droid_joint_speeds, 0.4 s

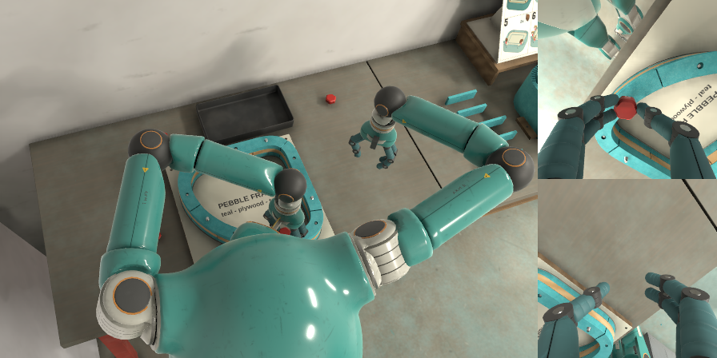R joints 57 96 -50 116 -85 80 -16, 378 -399 139, 0 -1 -100, -61 -79 0, 48, tips 0 -33 145, 12 32 147, -12 32 146. L joints 105 11 -82 110 -92 81 160, 231 -121 112, 0 -1 -100, 77 64 -1, 23, tips 0 20 146, 12 -19 147, -12 -21 146. Torso joints 472. Base. Camera -299 106 1325, 49 -16 -86, -25 -97 4

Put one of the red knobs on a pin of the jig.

[0.00, 0.00, 0.00, 0.00, 0.00, 0.00, 0.00, 0.62, 0.000, 0.000, 0.000, 0.000, 0.000, 0.000, 0.000, 0.000, 0.000, -0.04, 0.00, -0.04, -0.01, -0.03, -0.02, 0.24, 0.93, 0.000, 0.000, 0.000, 0.000, 0.000, 0.000, 0.000, 0.000, 0.000, 0.000, 0.000, 0.000, 0.000]
